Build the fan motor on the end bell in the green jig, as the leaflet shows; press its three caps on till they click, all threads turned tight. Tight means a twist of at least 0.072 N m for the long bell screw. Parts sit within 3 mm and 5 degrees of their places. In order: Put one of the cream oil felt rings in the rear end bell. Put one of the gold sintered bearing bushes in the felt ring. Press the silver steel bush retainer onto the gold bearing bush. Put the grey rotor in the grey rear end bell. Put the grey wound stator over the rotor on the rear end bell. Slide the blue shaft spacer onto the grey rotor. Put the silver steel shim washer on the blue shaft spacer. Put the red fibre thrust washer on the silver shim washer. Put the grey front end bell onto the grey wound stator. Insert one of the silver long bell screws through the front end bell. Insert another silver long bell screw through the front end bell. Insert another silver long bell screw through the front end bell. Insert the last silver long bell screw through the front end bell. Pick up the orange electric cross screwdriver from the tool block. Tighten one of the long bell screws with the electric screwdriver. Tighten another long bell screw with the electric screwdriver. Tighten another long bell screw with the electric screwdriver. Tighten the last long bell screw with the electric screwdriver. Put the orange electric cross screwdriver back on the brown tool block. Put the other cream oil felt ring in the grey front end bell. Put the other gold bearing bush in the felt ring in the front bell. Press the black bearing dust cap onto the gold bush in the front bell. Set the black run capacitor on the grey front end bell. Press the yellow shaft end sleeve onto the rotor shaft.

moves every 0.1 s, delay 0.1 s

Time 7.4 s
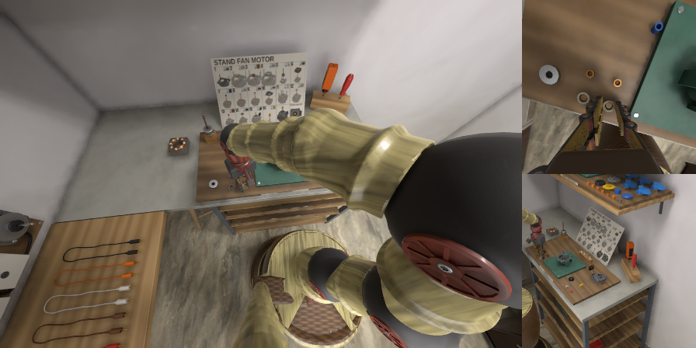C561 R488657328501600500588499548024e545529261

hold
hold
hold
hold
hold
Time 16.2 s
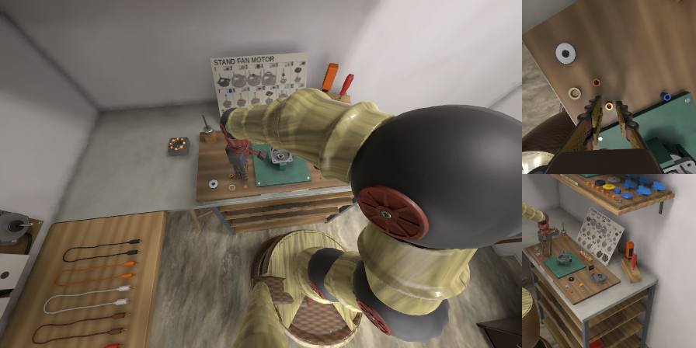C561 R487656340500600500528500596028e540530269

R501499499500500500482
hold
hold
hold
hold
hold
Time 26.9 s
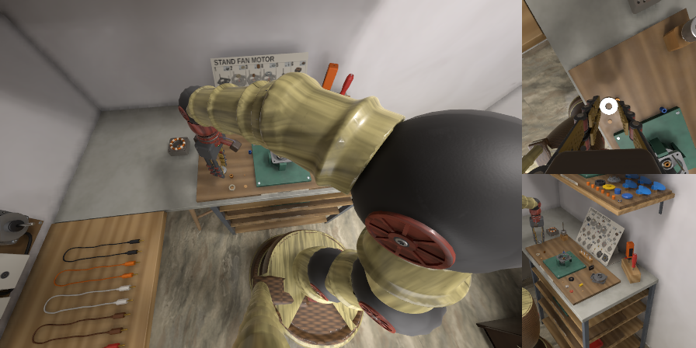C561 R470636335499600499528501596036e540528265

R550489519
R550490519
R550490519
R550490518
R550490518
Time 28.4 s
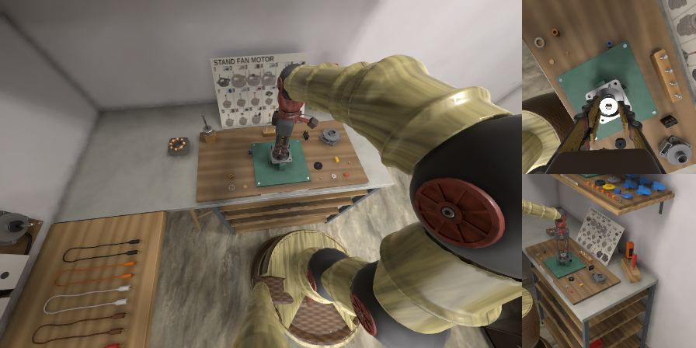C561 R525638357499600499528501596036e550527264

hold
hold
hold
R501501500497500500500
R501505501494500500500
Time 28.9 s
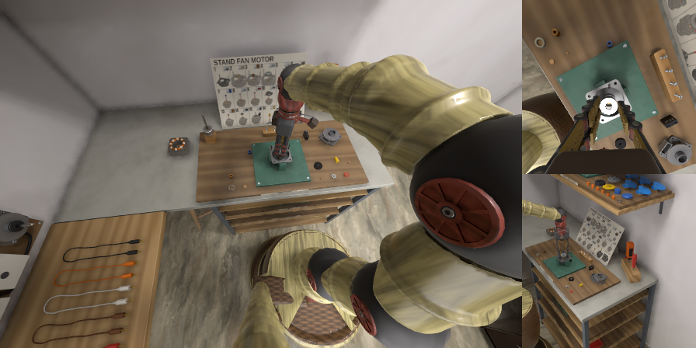C561 R525638358499600499528501596036e550527264

R500508502492500500500
R500509502492500500500
R501508500495500500500
R501507499
R501503497
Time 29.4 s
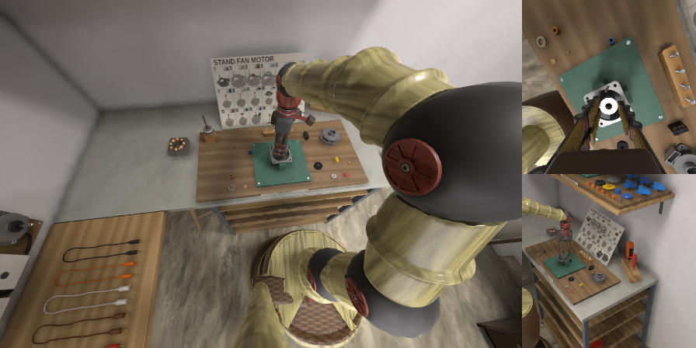C561 R525642358500599487528512595036e548529273

R501500497
hold
hold
hold
R500499499500500501510
R500499499500500501507
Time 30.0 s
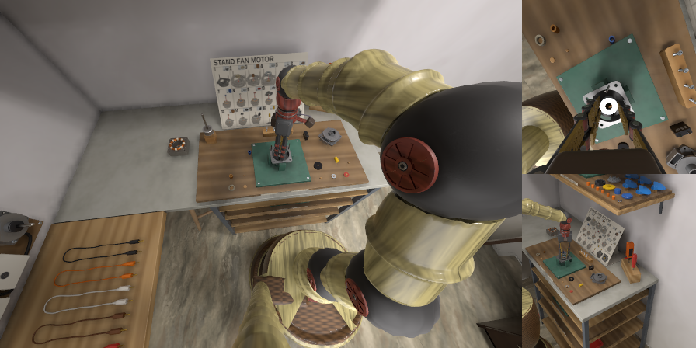C561 R525643358500599488528512595036e548529274

hold
hold
hold
hold
hold
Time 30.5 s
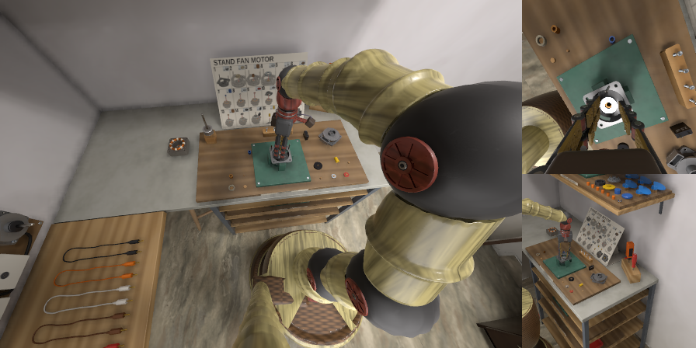C561 R524643358499599487528512595042e548529274

hold
hold
hold
R500498499502500500500
R500498498504500500500
R500497498506500499500
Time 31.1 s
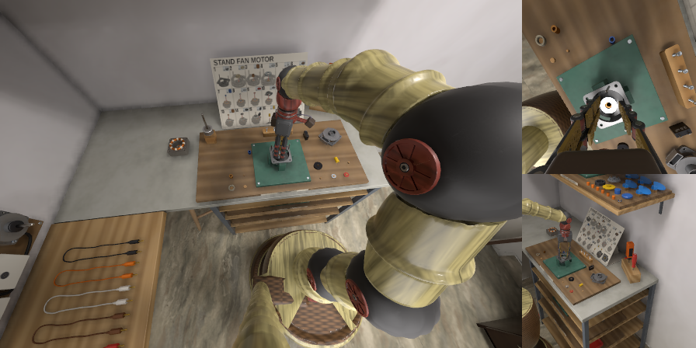C561 R524643358499599489528511595042e548529273

R501497497507500499500
R501497497507500500500
R501497498505500500500
hold
R501499499501500500500
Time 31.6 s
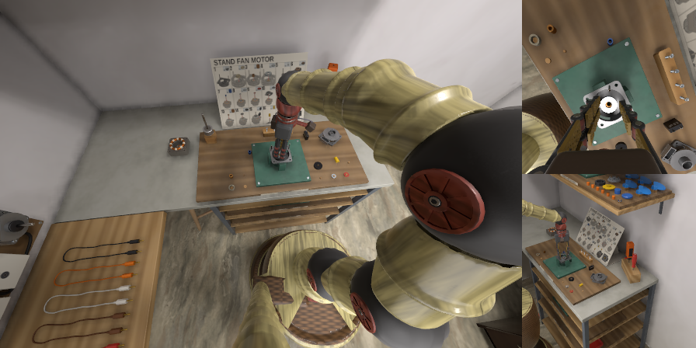C561 R524642358500600499528501596042e550528266

hold
R501499499500500500471
hold
hold
hold
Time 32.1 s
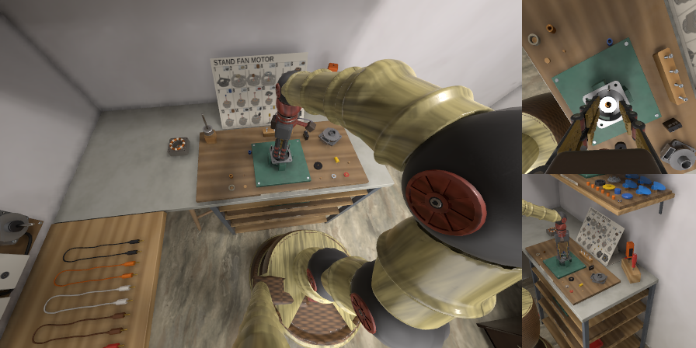C561 R524642358500600499528501596042e550528266

hold
hold
hold
hold
hold
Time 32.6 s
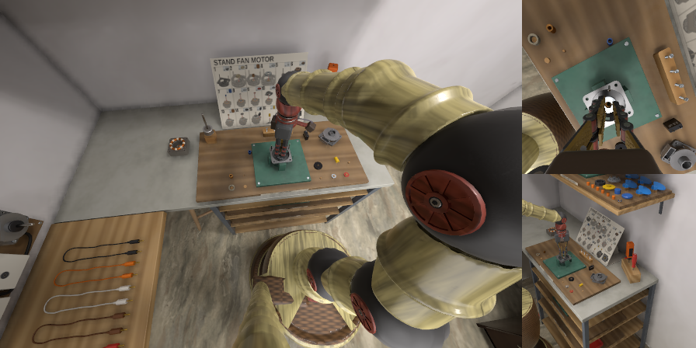C561 R524642358500600499528501596014e550528266

hold
R501500499
R501502499
R501504499
R501504499
R501503499
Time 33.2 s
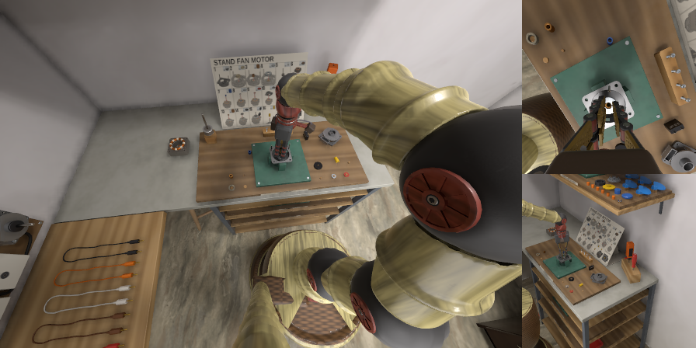C561 R524644358500600499528501596014e550528266

hold
hold
hold
R501506499
R501508499
R501511499
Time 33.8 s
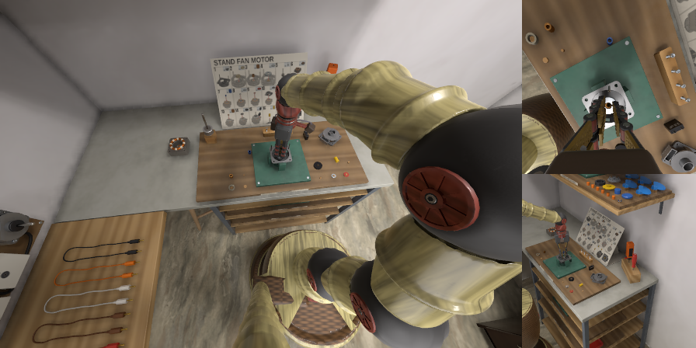C561 R524644358500600500528500596014e549528267

R501513499
R501513498
hold
hold
R501504498
R500494499
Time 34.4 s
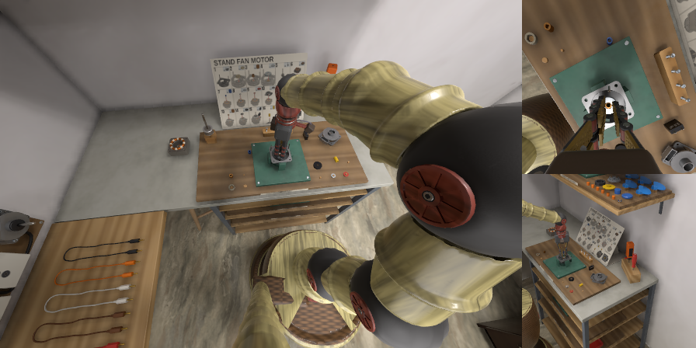C561 R524644359500600500528500596014e549528268

R498475500
R494455501501500500540
R484450504501500500540
R472457509500500500540
R461469515499500500540
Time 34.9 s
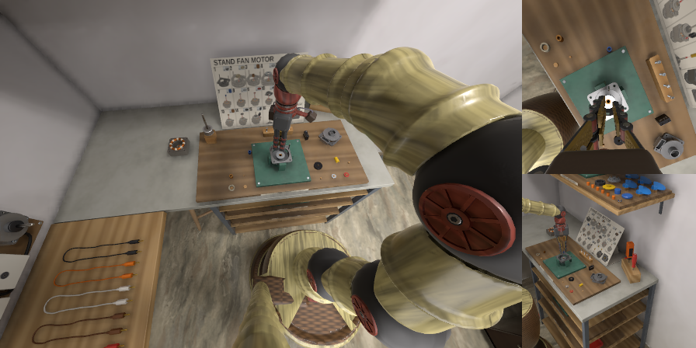C561 R521630359501600500528499596014e550527263

R454479519499500501540
R451488520500500501540
R450492519500500501538
R450495519
R450497519
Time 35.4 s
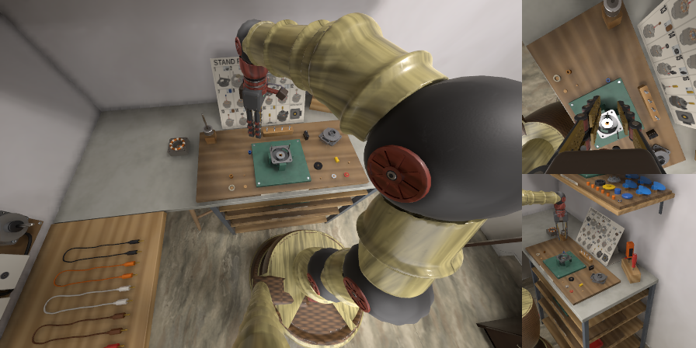C561 R498620368501600499528500596039e542528275

R450499519
R450500519
R451500520
R452501519
R454501518
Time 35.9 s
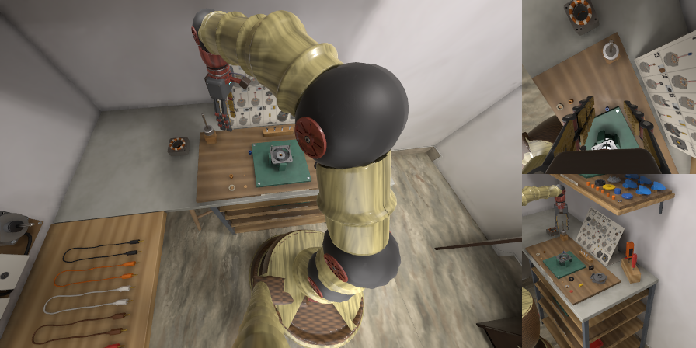C561 R471620378501600499528500596060e528535290

R456503517
R458508516
R462513515
R476517509
R490517504
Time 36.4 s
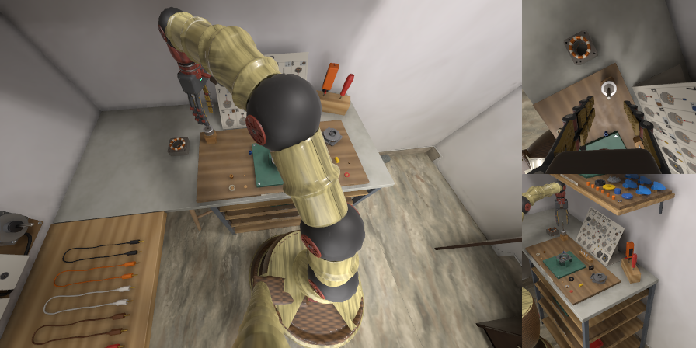C561 R450623386501600499528500596060e513547303

R499509499
R501502498
R501498499
hold
hold
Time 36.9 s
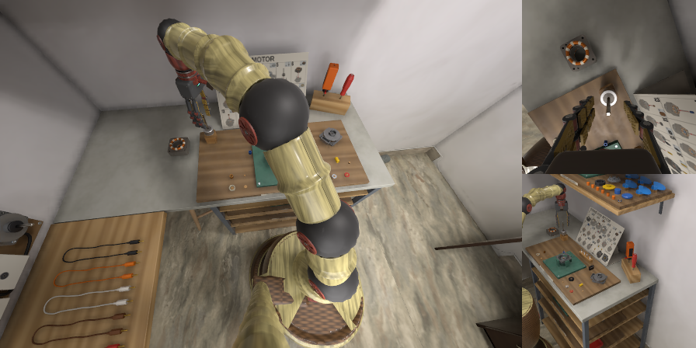C561 R446629388500600500528500596060e512549305

hold
hold
R501506498
R500515498
R500525498
R500527498
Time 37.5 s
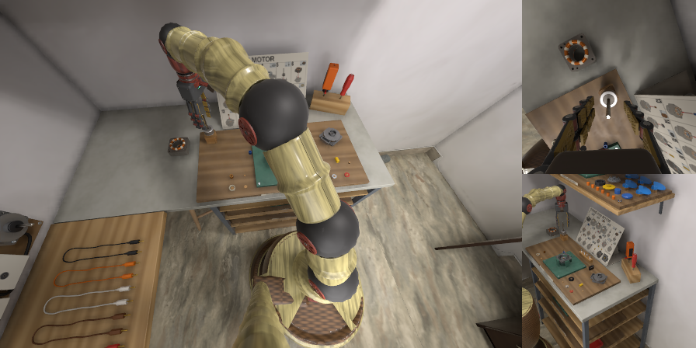C561 R446632388500600500528500596060e511549305

R501522499
R501514499
R502506499
hold
R501497499
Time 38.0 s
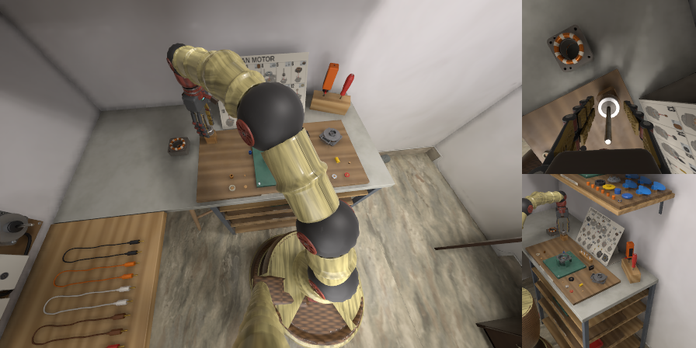C561 R445643388500600499528500596060e510551306

R501498499500500500476
hold
R501498499
hold
hold
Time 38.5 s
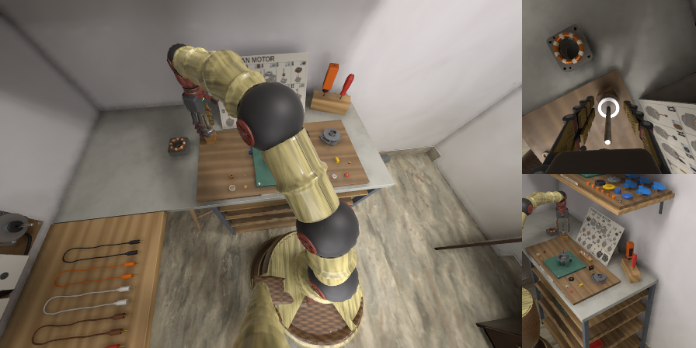C561 R446643388500600499528500596060e510551306

hold
hold
hold
hold
R501498499500500500492
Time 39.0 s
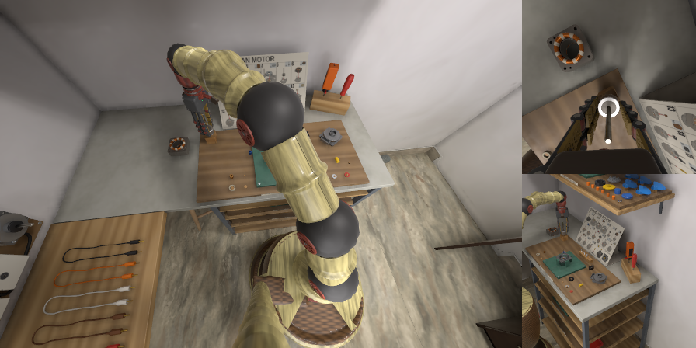C561 R446643388500600499528501596043e510551306

hold
hold
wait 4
R501490499
R501480499
R500469499
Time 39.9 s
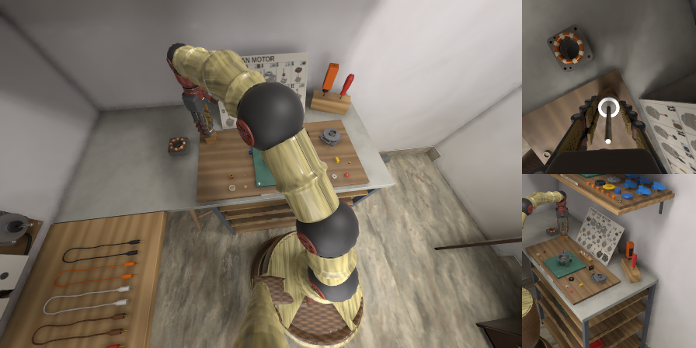C561 R446642387501600499528501596042e511551306

R502462498
R506459497
R512458497
R528464493
R543471490
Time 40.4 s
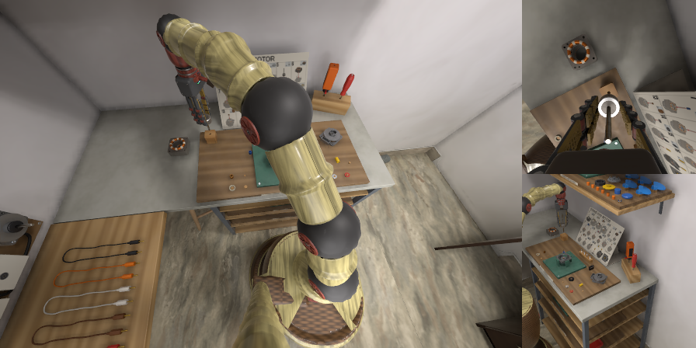C561 R448625387500600500528500596042e513547303

R553480487
R555487486
R555493487
R555495488
R556495487
